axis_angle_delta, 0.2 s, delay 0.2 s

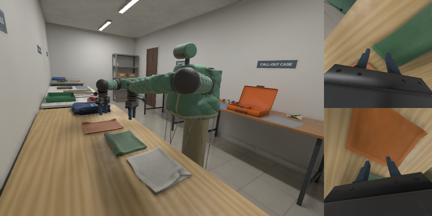R 731 -149 933, 1 0 -100, -78 -63 -1, 46. L 576 34 932, 0 0 -100, 78 63 0, 44. Base. Camera 984 1009 1264, -55 -80 -24, -83 55 6

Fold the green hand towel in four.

right position: -5.8 6.3 -1.4; rotation: 0.01 0.02 -1.00 15.1; gripper: 4.7
left position: 0.2 8.6 -1.3; rotation: 0.01 -0.01 -1.00 15.0
